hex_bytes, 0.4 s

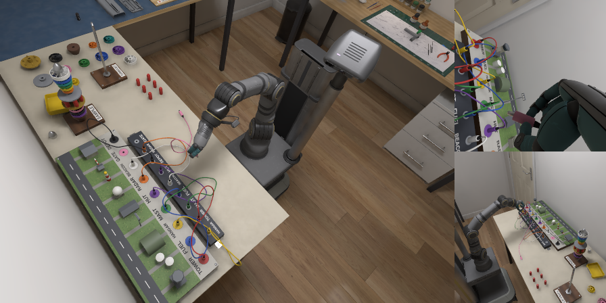R -13 778 481, -41 90 -10, -28 -23 -93, 2, tips 14 27 90, 16 46 91, 5 38 53. Base. Camera 987, 11 84 53, 99 -13 0

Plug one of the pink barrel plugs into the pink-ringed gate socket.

436664A3D7A55CD692FF18008008007F2809816800800800800800800
